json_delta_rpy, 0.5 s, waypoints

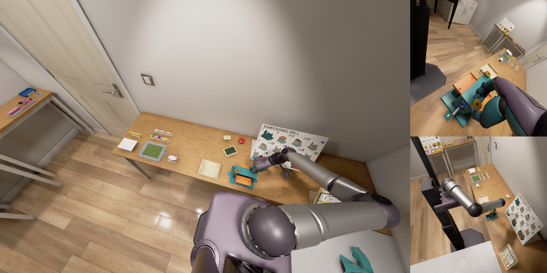R 409 -62 936, 0 -1 -100, -30 95 -1, 20, tips 16 30 123, 24 65 125, 6 66 124, -10 42 56, -22 41 51. Base. Camera 10 171 1821, 53 16 -83, 28 -96 0

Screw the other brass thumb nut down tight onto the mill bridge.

{"arm": {"position": {"x": -1.5, "y": 3.0, "z": 0.4}, "rotation": {"roll": 0.7, "pitch": 0.3, "yaw": -64.6}, "grip": 0.05, "thumb": {"thumb_x": 1.1, "thumb_y": 19.8, "thumb_z": -6.9}, "index": {"index_x": -2.0, "index_y": -8.8, "index_z": -2.9}, "middle": {"middle_x": 0.0, "middle_y": -9.0, "middle_z": -3.0}, "ring": {"ring_x": -0.4, "ring_y": 0.8, "ring_z": -0.4}, "little": {"little_x": 0.3, "little_y": 0.2, "little_z": -0.4}}, "base": {"forward": 0.0, "left": 0.1, "turn_left": 0.0}}
